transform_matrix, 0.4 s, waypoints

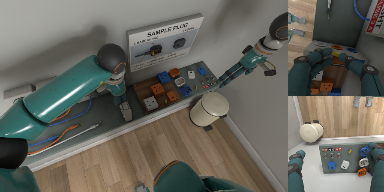R 396 -409 174, -1 -1 -100, -5 100 -1, 126, tips 0 -75 146, 12 74 147, -12 74 147. L 493 81 137, 11 5 -99, 96 24 12, 12, tips 0 14 145, 12 -15 147, -12 -14 146. Base. Camera 212 94 633, 43 -21 -88, -35 -93 5
right matrix: -0.999 -0.053 -0.007 0.396 -0.053 0.999 -0.012 -0.409 0.008 -0.012 -1.000 0.174; gripper: 0.126; thumb: 0.000 -0.075 0.146; index: 0.012 0.074 0.147; middle: -0.012 0.074 0.147
left matrix: -0.244 0.963 0.114 0.493 0.969 0.240 0.053 0.081 0.024 0.123 -0.992 0.137; gripper: 0.012; thumb: 0.000 0.014 0.145; index: 0.012 -0.015 0.147; middle: -0.012 -0.014 0.146
base: 0.000 0.000 0.000

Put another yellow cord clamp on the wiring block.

right matrix: -0.999 -0.053 -0.006 0.396 -0.053 0.999 -0.012 -0.409 0.007 -0.011 -1.000 0.174
left matrix: -0.418 0.903 0.097 0.471 0.908 0.412 0.076 -0.029 0.029 0.119 -0.992 0.104; gripper: 0.000; thumb: 0.000 0.012 0.144; index: 0.012 -0.010 0.145
